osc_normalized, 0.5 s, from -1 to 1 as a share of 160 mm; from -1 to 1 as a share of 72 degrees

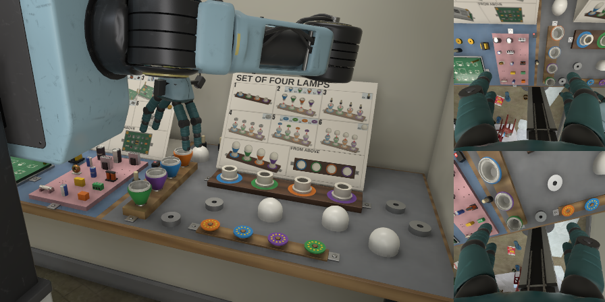R 326 -97 197, -7 11 -99, -31 -95 -9, 112, tips 19 -66 131, 19 66 131, -19 66 131, -19 -66 131. L 437 92 323, 0 0 -100, 0 -100 0, 112, tips 19 66 131, 19 -66 131, -19 -66 131, -19 66 131. Base. Camera -360 -466 469, 88 30 -38, 33 -94 1

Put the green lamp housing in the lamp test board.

[-0.010, 0.021, -0.040, -0.056, -0.041, 0.148, -1.00, 0.000, 0.000, 0.000, 0.000, 0.000, 0.000, 0.000, 0.000, 0.000, 0.000, 0.000, 0.000, -0.001, 0.002, 0.000, 0.000, 0.000, 0.000, -1.00, 0.000, 0.000, 0.000, 0.000, 0.000, 0.000, 0.000, 0.000, 0.000, 0.000, 0.000, 0.000, 0.000, 0.000, 0.000]
